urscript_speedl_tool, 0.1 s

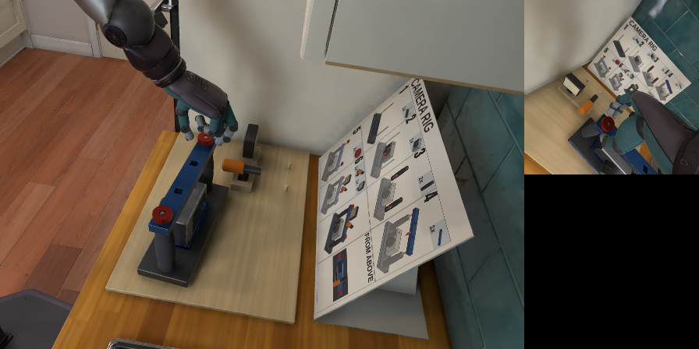R -55 475 611, 0 100 0, 100 0 4, 39, tips 15 20 124, 23 74 125, 6 73 125, -10 40 66, -21 39 59. Camera 643, 7 68 73, 99 -10 0

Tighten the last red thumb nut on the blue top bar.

speedl(in_tool([0.002, 0.004, -0.008, -0.02, -0.02, -0.88]), a=5)
rq_move(152)
set_thumb([0.000, 0.000, 0.000])
set_index([0.000, 0.000, 0.000])
set_middle([0.000, 0.000, 0.000])
set_ring([0.000, 0.000, 0.000])
set_little([0.000, 0.000, 0.000])
